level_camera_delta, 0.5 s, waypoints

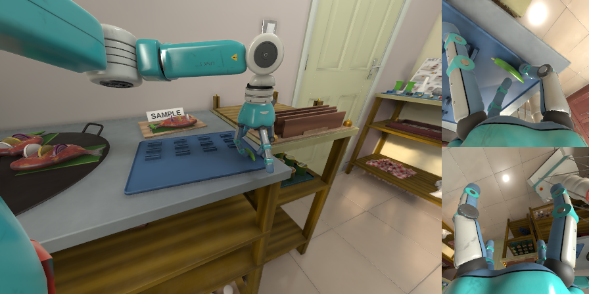R 435 -92 -163, 0 100 0, -77 0 64, 126, tips 0 -73 123, 72 0 123, 0 72 123, -72 0 123. L 81 199 364, 0 100 0, 98 0 18, 22, tips 0 18 123, 93 0 111, 0 -17 123, -96 0 108. Base. Head 40 27. Camera 221, 0 45 89, 100 0 0

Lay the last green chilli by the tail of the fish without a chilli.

R500500500i500500500 L499506500500500500501t500500500i503500497m500499500r500500500 B500500500
